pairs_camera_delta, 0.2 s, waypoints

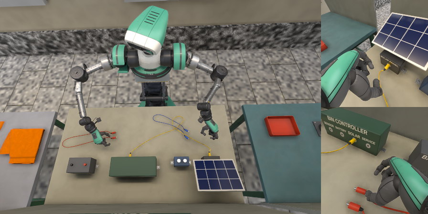R -378 243 1195, 49 31 81, 18 88 -44, 29, tips 15 17 123, 16 76 121, 6 45 62, -10 43 56, -22 42 51. L 307 197 1064, -20 76 62, -87 -42 24, 16, tips 17 -25 106, 17 -69 108, 6 -44 74, -10 -41 66, -22 -39 60. Base. Camera 1211, -3 -44 -90

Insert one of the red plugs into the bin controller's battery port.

R: position x=+20 y=+7 z=+17 rotation rx=-0.1 ry=-0.1 rz=-0.1 grip=+1 thumb thumb_x=+0 thumb_y=+0 thumb_z=+0 index index_x=+0 index_y=+0 index_z=+0 middle middle_x=+0 middle_y=-1 middle_z=+1 ring ring_x=+0 ring_y=+0 ring_z=+0 little little_x=+0 little_y=+0 little_z=+0 | L: position x=+0 y=+0 z=-1 grip=+1 index index_x=+0 index_y=-1 index_z=+0 middle middle_x=+0 middle_y=+0 middle_z=+0 ring ring_x=+0 ring_y=+0 ring_z=+0 little little_x=+0 little_y=+0 little_z=+0 | base forward=+0 left=+0 turn_left=+0.0
